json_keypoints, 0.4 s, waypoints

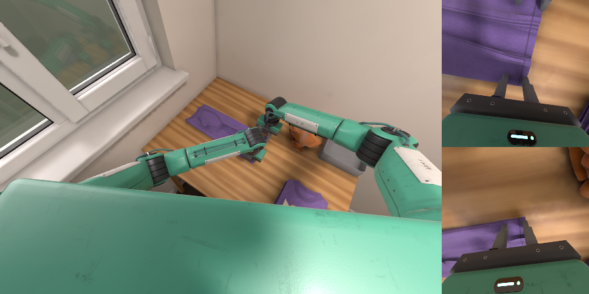R 633 -166 17, -4 2 -100, -47 -88 0, 32. L 504 -97 18, 14 -8 -99, -46 -89 0, 32. Base. Head 6 60. Camera 120 6 765, 50 5 -87, 10 -99 0
{"right": {"points": [638.3, -169.1, 136.4, 645.2, -143.3, 16.5, 620.9, -189.6, 16.6]}, "left": {"points": [486.7, -88.2, 136.1, 492.0, -120.2, 17.7, 515.8, -74.4, 17.6]}, "base": [0.0, 0.0, 0.000], "head": [0.103, 1.046]}

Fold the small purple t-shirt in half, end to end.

{"right": {"points": [639.4, -167.2, 132.4, 644.2, -145.0, 12.5, 623.4, -184.3, 12.6]}, "left": {"points": [488.1, -87.7, 132.2, 495.4, -114.5, 13.5, 514.8, -77.0, 13.8]}}
